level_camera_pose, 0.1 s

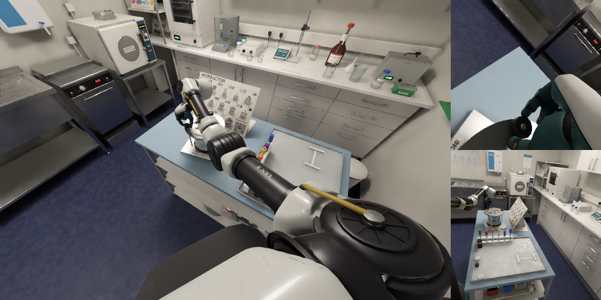R -200 504 590, 0 100 0, -96 0 28, 18, tips 17 23 125, 15 68 126, 7 45 70, -10 42 62, -22 41 56. Base. Head -25 50. Camera 688, 0 77 64, 100 0 0
R450626398500600500404500528018t500500500i500500500m500500500r500500500l500500500 B500500500 E500500

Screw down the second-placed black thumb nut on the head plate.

R450626398500600500404500528017t486502500i512498500r500500499 E501500
